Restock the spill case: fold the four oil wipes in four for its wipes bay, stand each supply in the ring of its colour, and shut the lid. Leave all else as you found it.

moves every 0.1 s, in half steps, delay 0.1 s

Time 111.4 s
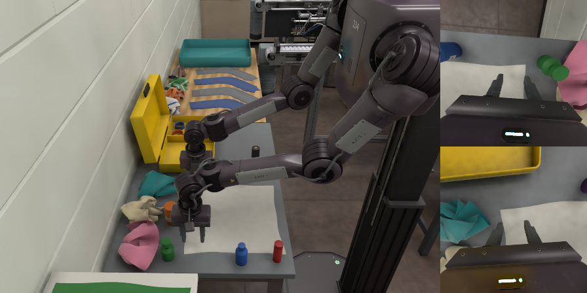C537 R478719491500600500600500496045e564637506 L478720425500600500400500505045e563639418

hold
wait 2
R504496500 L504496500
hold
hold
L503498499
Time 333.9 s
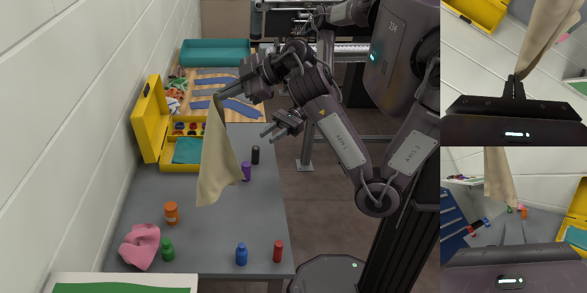C537 R538674493423521440439500579035e601600580 L499608447418553521506545411002e588642393

R507498472499510502500
R506498458499516502500e480542474
R505498451499520502500e477556461 Le502500492
R504498448499522502500
R503498450499522502497
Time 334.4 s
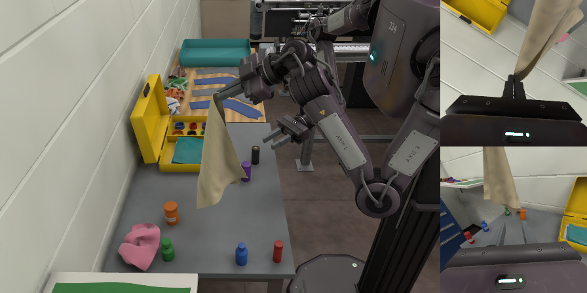C537 R539674486416520449448500586035e598610574 L499608447418553522506545411002e588643393

R501498449498522504500
R500498451498520504500e516568443
R500498451499520502500e528566440
R500498453500522500500e531564435
R498498452499520502500e533558431
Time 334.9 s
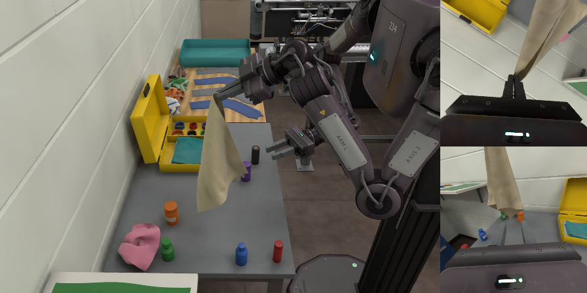C537 R538673471407517469468500595032e600628559 L499608447418553521506545411002e588642392

R498498452501518503500e534552430
R493498452501516503500e533546427
R488500453499516502500e532540424
R485500454499516502500e529534421
R483498453499516502500e529528416
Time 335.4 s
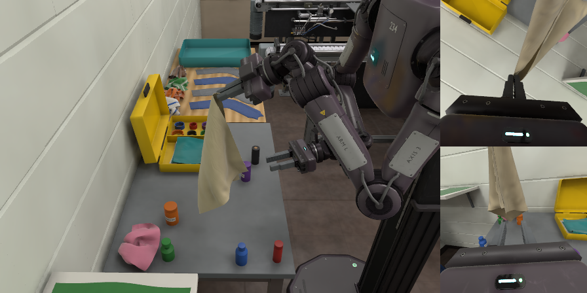C537 R535674458402515485485500599032e609642539 L499608447418553521506545411002e588642392

R481498454499516502500e529522413
R480500456500516500500e525516412
R481500459500514500500e522510417
R482500466499512502500e520504425
R487500478499510502500e514500442
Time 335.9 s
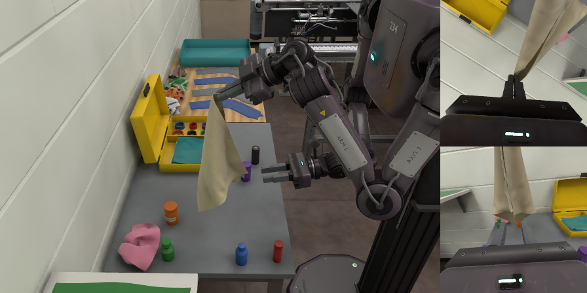C537 R529674445401514500500500600032e617647516 L499608447418553521506545411002e588642391

R492498485500506500500e509498460
R497498492
R501498498500500500500
hold
hold
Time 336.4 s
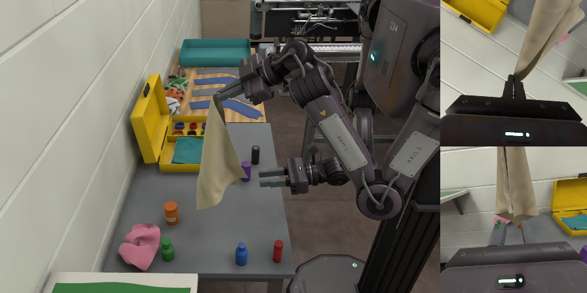C537 R527674442401514504504500600032e619647506 L499608447418553522506545411002e588642391

hold
hold
R503500504
R502500505
hold
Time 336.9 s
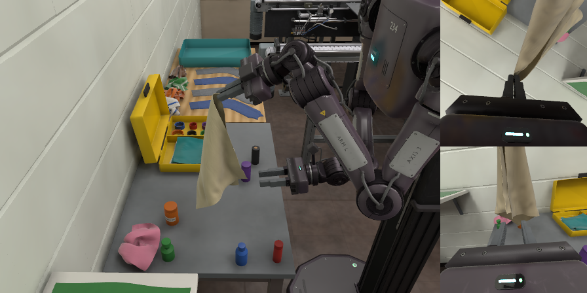C537 R527674442401514504504500600032e619647507 L499608447418553522506545411002e588642391

hold
hold
hold
hold
hold
hold
